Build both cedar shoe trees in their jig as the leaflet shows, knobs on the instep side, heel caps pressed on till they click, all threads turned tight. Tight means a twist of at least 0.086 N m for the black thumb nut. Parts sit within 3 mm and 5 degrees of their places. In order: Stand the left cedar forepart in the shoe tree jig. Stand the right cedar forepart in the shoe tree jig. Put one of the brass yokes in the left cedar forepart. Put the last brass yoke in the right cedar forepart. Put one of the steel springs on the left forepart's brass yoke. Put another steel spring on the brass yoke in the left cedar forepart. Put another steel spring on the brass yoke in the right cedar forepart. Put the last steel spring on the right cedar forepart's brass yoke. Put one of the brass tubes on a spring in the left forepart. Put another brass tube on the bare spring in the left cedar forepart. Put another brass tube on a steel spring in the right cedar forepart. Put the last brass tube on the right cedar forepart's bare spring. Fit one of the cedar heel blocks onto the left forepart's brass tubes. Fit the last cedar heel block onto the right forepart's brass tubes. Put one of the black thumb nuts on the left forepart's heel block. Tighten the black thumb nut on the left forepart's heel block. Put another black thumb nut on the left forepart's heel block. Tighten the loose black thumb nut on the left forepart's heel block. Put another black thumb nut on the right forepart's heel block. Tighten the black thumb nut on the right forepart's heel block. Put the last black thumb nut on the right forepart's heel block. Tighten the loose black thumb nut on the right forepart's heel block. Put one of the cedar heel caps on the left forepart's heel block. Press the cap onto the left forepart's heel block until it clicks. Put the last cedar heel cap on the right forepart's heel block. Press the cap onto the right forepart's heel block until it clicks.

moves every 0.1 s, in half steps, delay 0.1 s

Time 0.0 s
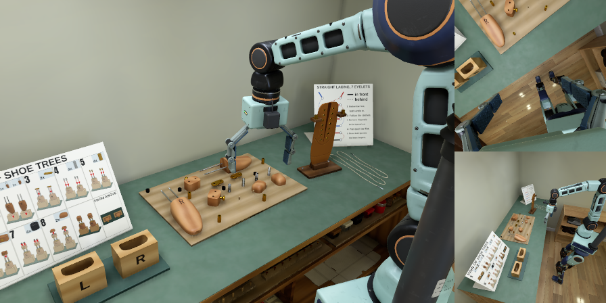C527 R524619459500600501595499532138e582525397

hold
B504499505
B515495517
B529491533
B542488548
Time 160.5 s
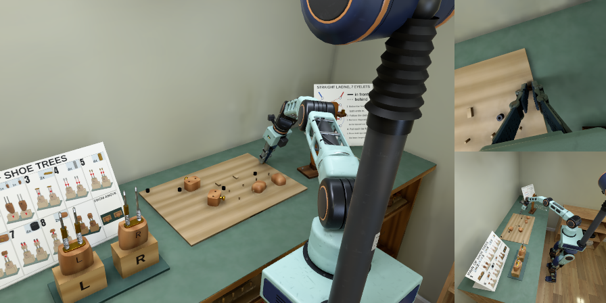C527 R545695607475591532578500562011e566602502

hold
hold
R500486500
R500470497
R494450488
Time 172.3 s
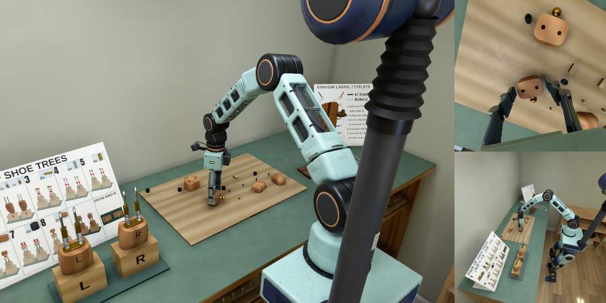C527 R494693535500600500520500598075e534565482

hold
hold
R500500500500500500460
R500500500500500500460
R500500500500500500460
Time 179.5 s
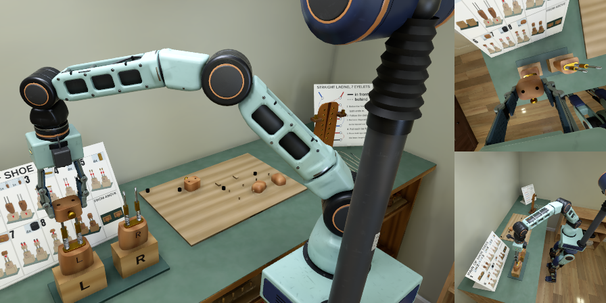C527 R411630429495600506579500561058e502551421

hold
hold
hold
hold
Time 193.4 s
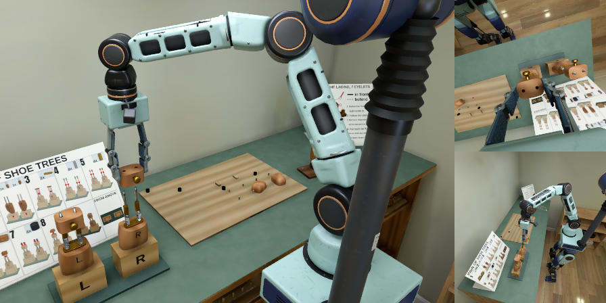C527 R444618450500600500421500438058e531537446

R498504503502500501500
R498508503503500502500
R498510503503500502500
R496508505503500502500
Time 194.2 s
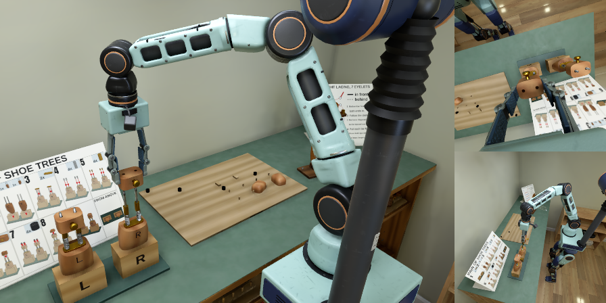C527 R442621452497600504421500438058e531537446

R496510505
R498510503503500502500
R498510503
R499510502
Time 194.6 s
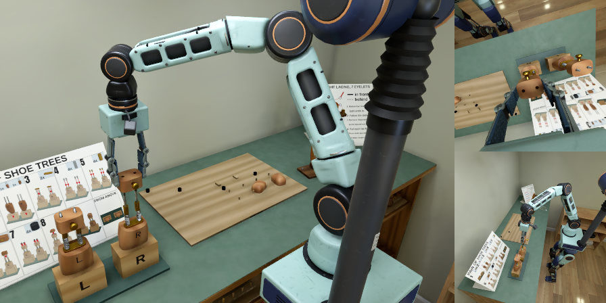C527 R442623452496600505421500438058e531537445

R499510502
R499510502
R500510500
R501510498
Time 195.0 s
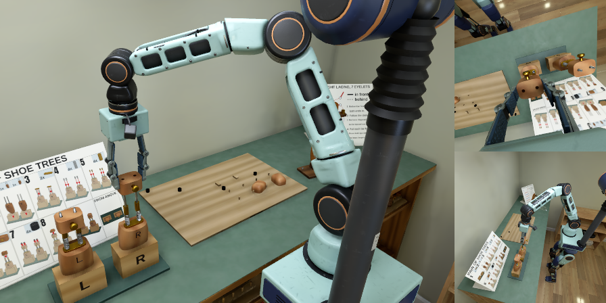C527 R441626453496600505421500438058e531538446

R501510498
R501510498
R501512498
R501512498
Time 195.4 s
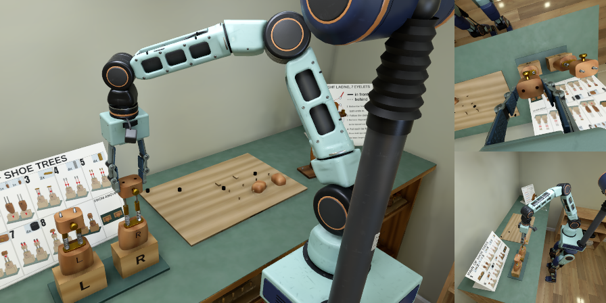C527 R442628453496600506421500438058e530538446

R501510498
R501508498
hold
hold
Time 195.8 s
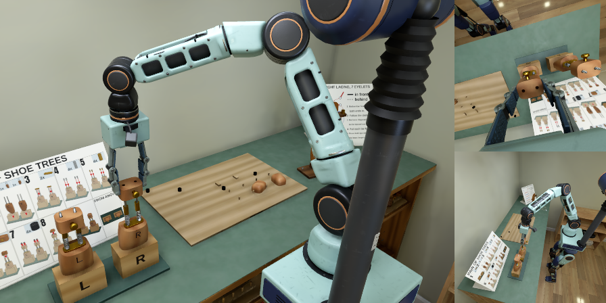C527 R441630453496600506421500438058e530538446

R501502498500500500500
hold
R501500498
R500502500495500496500
R498510503490500493500
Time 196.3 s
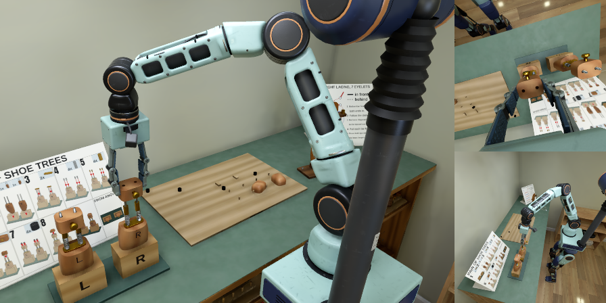C527 R441630453496600506421500438058e530539447

R498520503489500492500
R498528503
R499526502
R501520498
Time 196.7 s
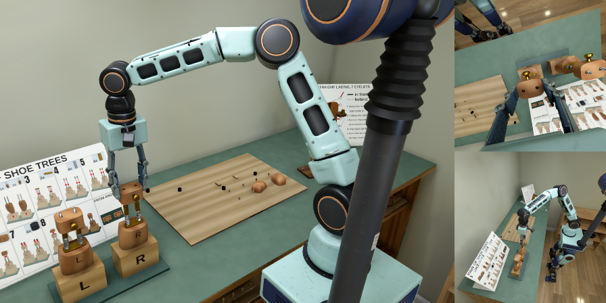C527 R441635454500600500421500438058e526542451

R500512500500500500513
hold
hold
R500500500
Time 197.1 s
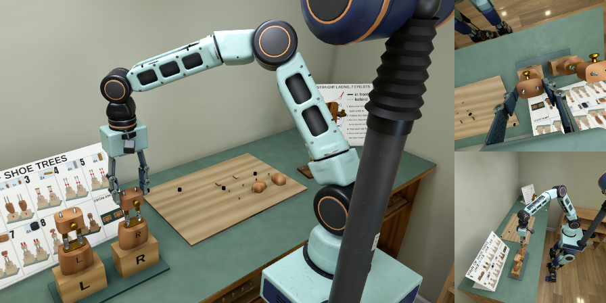C527 R441637454500600500421500438070e526543451

hold
hold
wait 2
R500486500
R500472500
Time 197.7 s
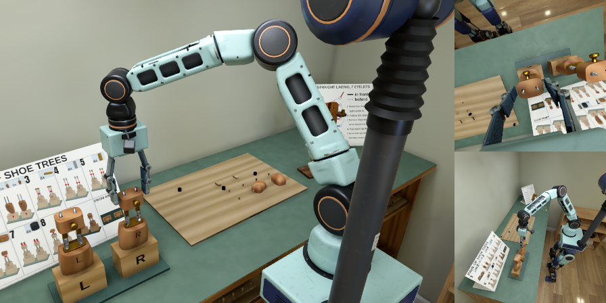C527 R441637453500600500421500438071e526543451

R499452502
R500442507500502500460
R497456528500506500460
R494482552498512499460
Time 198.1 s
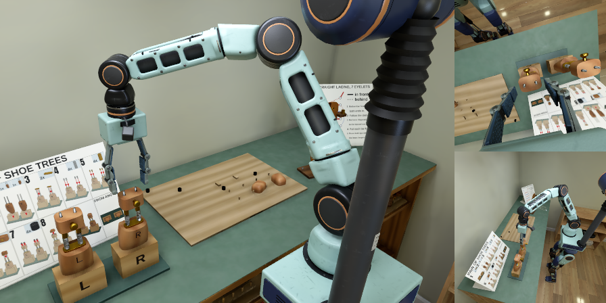C527 R441626455500600500420500439063e528541450

R490510575497526498469
R489528586497540498500
R492536586495554496500
R491536580494564498500
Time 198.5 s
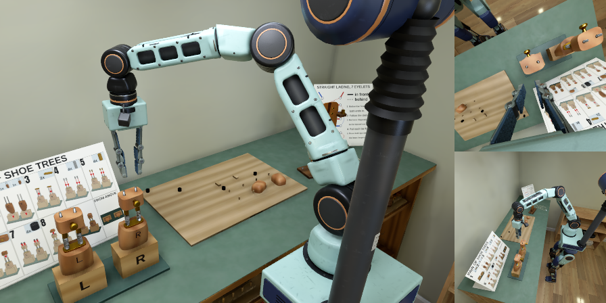C527 R439629471501600497408500460027e523548457

R492536576493568500500
R491536573493570500500
R491534570493568500500
R491534570493568502500
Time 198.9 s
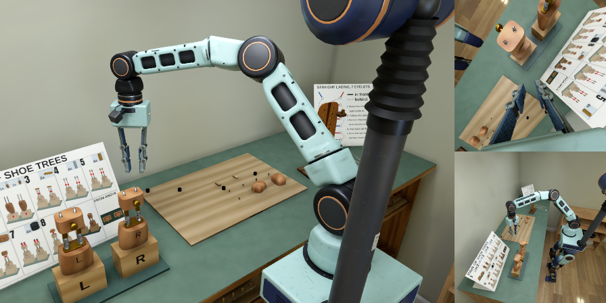C527 R437637488499600491401500511027e519556463

R491536570493568502500
R493536571495568504500
R490538572495570504500
R491536570495570506500
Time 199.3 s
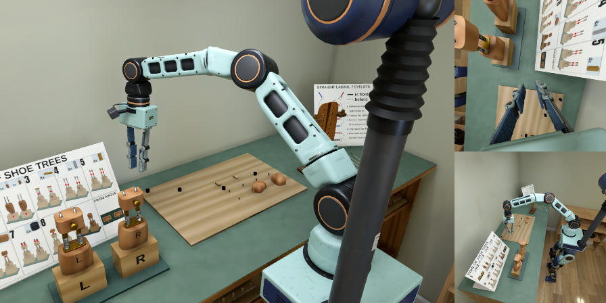C527 R435645503492599488420500559027e517564469

R492538569495568506500
R491538570497568508500
R491540570497568508500
R492542569498570506500
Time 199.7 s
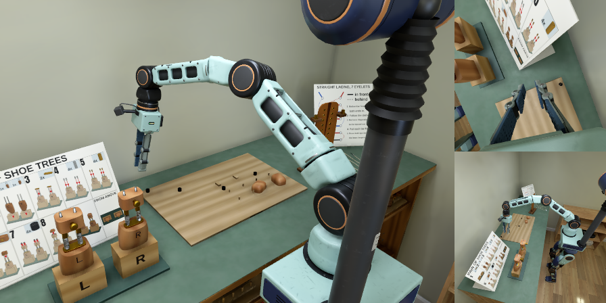C527 R434653519481598491460500592027e517570474

R492544569500570507500
R492548569501568508500
R492554576502562507500
R492564576502556507500
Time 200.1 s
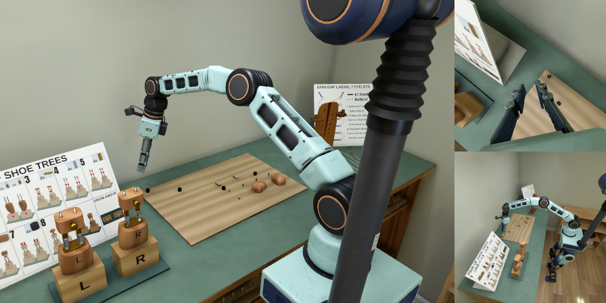C527 R432663534474597502511501599027e514577477

R492570566502540504500
R492564549502522504500
R494552528503512502500
R498536513
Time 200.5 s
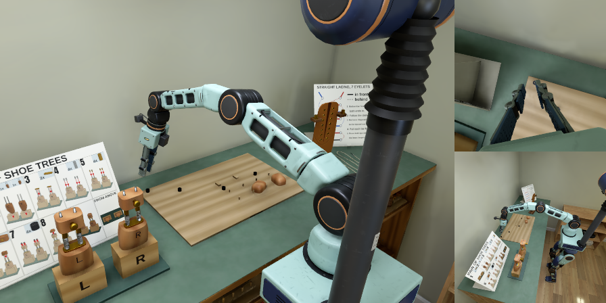C527 R430678547473596510537501593027e510591480

R499516504
hold
hold
hold
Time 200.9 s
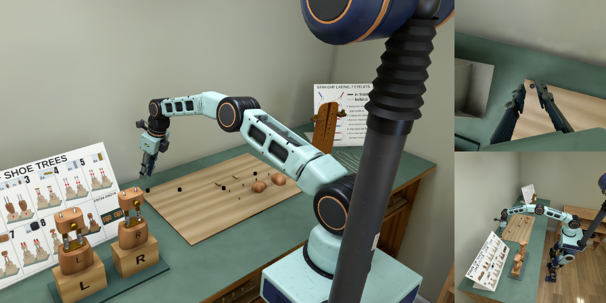C527 R430681548473596511538500593027e510593480

hold
R500512500
R499528502
R499550502
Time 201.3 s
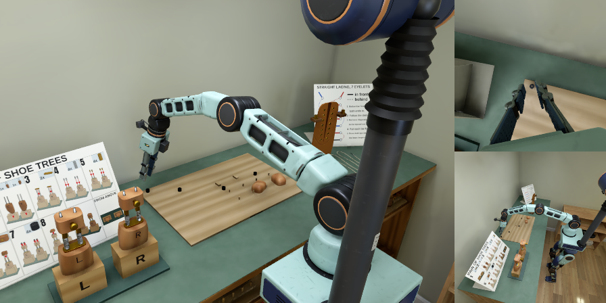C527 R430683548473596511537500593027e510594480

R499562502
R500554500
R500536500
R500516500
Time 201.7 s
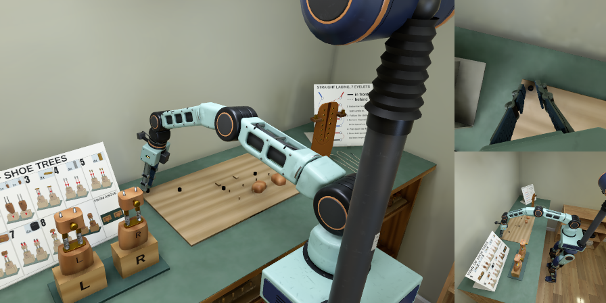C527 R430693548473596511537500593027e509601481

hold
hold
hold
R500498500499500502473
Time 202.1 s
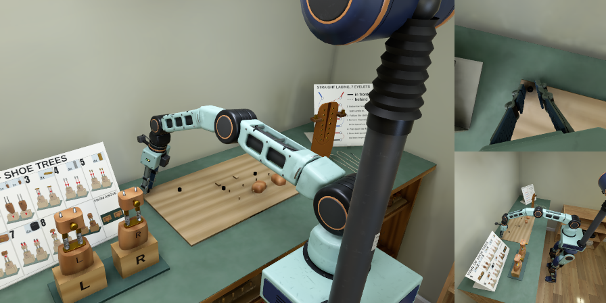C527 R430695548473596511537500593027e509602481

hold
R500500500
hold
hold
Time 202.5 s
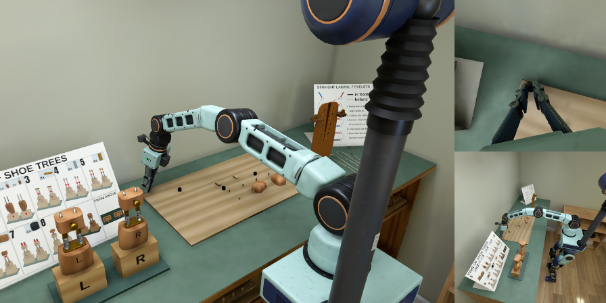C527 R430695548472596511537500593013e509602481

hold
hold
hold
R500488500
R500472500
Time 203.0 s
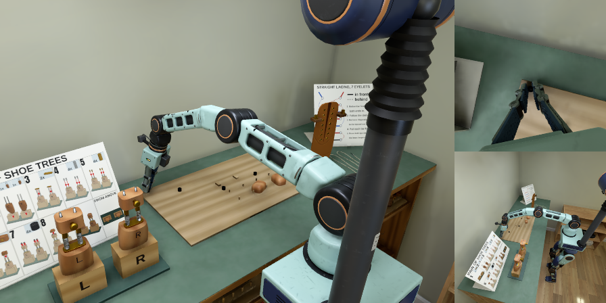C527 R430695548473596511537500593013e509601481

R499446494
R497426480
R492408457
R488404432
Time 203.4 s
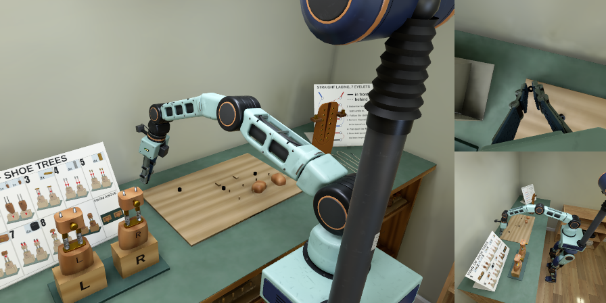C527 R430682545472595511538500593013e510592480

R484404417
R483408408
R481414404
R480416399
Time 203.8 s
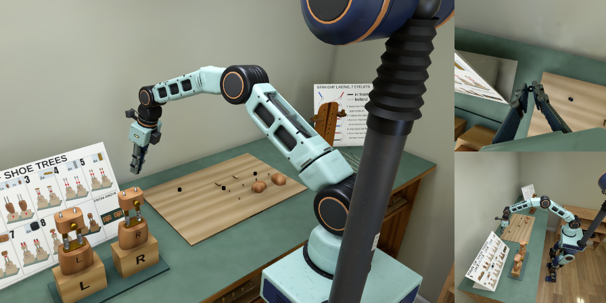C527 R426661527472595512538500593013e512569470

R479420396
R479426396
R479432393e510450445
R478434390500500497500
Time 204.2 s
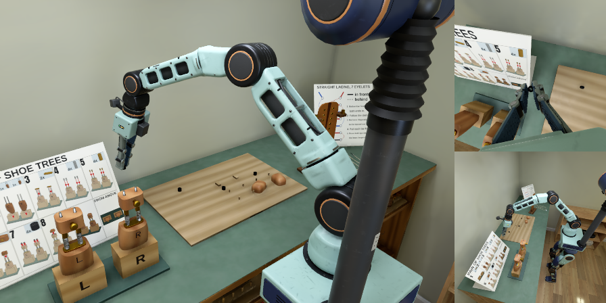C527 R422644504472595511538500593013e514554456

R478440388
R478444385
R477450382
R476454381
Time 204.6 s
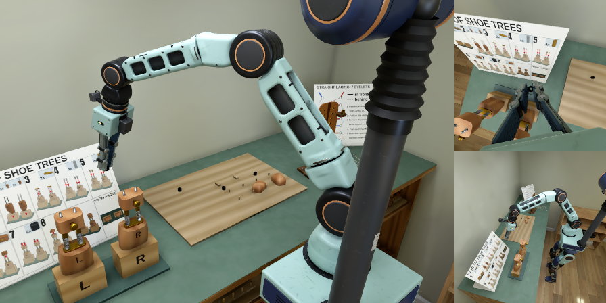C527 R417631479473595512538500592013e516545443

R477464379
R476470376
R476476376
R476482381
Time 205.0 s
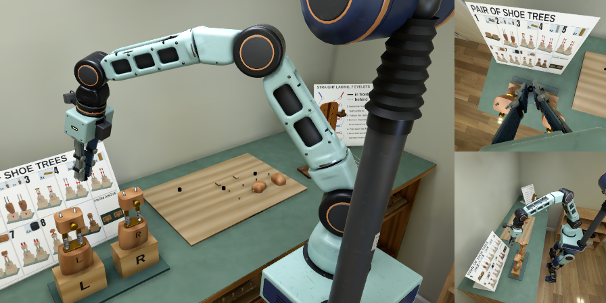C527 R411623449473595512538500592013e516540428

R479488393
R484494414
R488498442
R493500465
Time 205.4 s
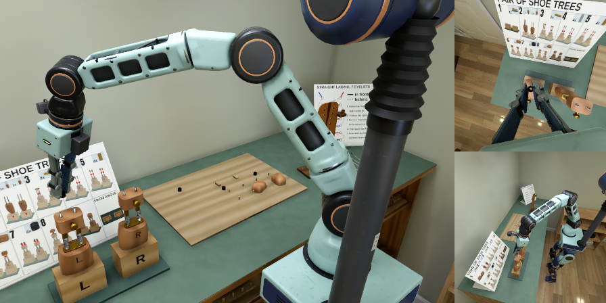C527 R407621430473596512538499592013e513540421

R496500485
R499500494
hold
hold
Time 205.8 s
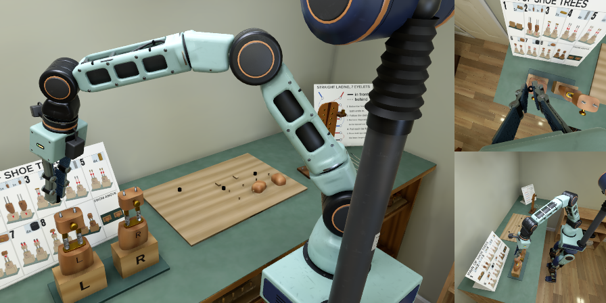C527 R407621427473596511538500593013e513541420

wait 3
R500502500
R500506500
R500510500
R500512500
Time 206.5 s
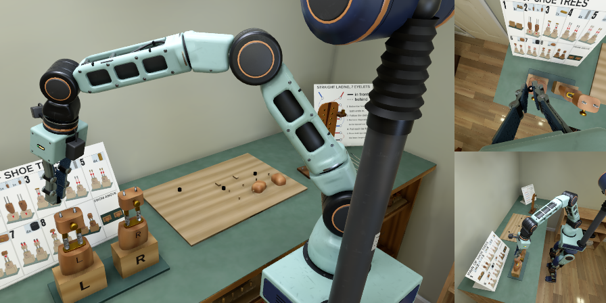C527 R407622428473596511538500593013e513541420

R500512500
R500512500
R500512500
R500510500
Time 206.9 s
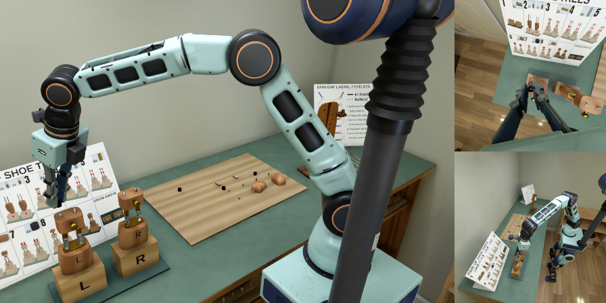C527 R407625428473595511538500593013e513541420

R500510500
R500512500
R500512500
R500510500
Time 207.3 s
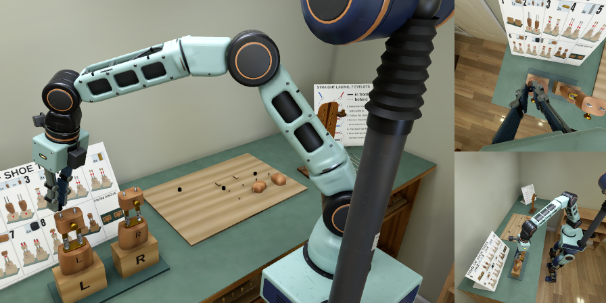C527 R407627428473596511538500593013e512541420

R500510500
R500512500
R500512500
R502512501
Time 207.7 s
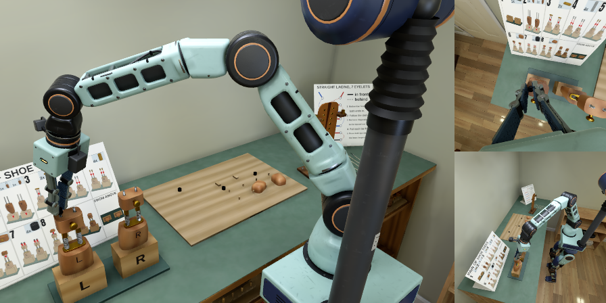C527 R407630427473596511538500593013e512542420

R502510501
R500510500
R500500500
hold
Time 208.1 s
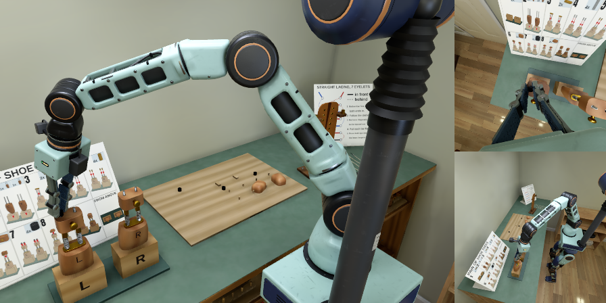C527 R407631427472595511538500593013e512542420

hold
hold
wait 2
R499500502500500500510
R499500502498500499508
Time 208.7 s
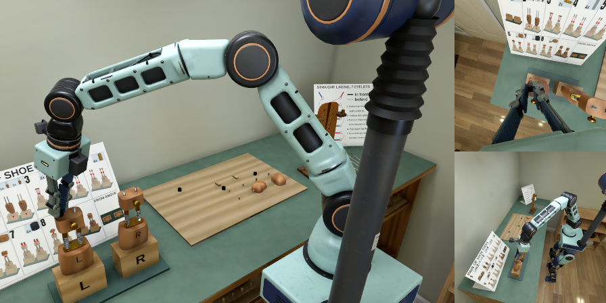C527 R407631427472595511538500593013e512542420

hold
hold
R501498498501482498500
R501492498501446496500
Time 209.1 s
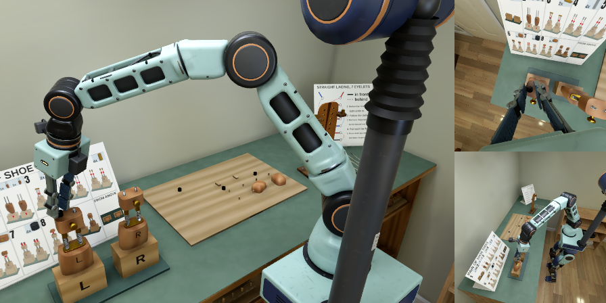C527 R407630427473596509533500595021e511542422

R500490500499418494500
R499494502499410492500
R497498500501408491500
R498502499503408492500
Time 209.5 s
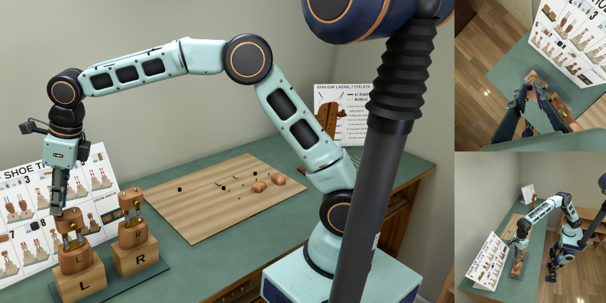C527 R407629427478597493469499595021e509546432

R500502500503408492500
R500500500505408494500
R500500500506406495500
R501502498508408496500
